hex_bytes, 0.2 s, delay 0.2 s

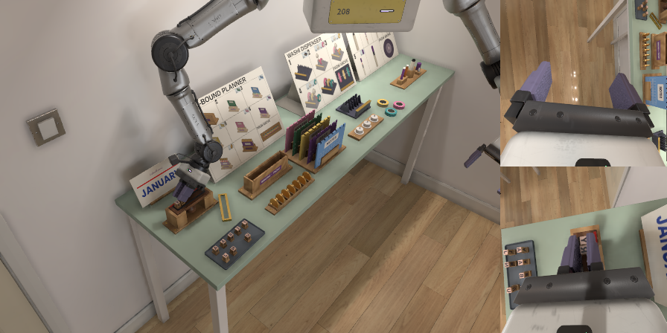R -220 916 911, -51 65 -56, -74 0 67, 13. L 630 725 798, -66 68 -32, -58 -19 79, 94. Camera 1024, 0 66 75, 100 0 0

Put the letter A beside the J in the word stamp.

7DF80181C800800800FFF800800800800800800000
